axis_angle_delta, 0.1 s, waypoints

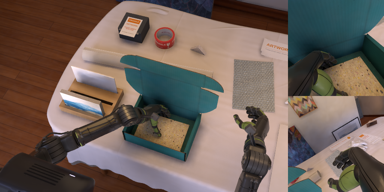R 601 -339 257, 57 67 -47, 76 -65 1, 34, tips 15 22 124, 21 71 125, 4 72 125, -12 73 122, -28 74 109. L 581 -51 33, -5 -44 -90, -100 0 6, 82, tips 15 2 124, 21 -95 125, 4 -95 125, -12 -97 121, -27 -94 107. Base. Camera -55 -309 1353, 47 24 -85, 36 -93 -7

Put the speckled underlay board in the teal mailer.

right position: 0.0 0.0 0.0; rotation: 0.76 -0.62 -0.20 0.2; gripper: 3.4; thumb: 0.0 0.0 0.0; index: 0.0 0.0 0.0; middle: 0.0 -0.1 -0.1; ring: 0.0 0.0 0.0; little: 0.0 0.1 0.0
left position: 0.2 0.0 -0.1; rotation: -0.05 -1.00 0.02 1.1; gripper: 8.1; thumb: 0.0 0.0 0.0; index: 0.0 0.0 0.1; middle: 0.0 0.0 0.0; ring: 0.0 0.0 0.0; little: -0.1 -0.2 -0.1
base: 0.0 0.0 0.0
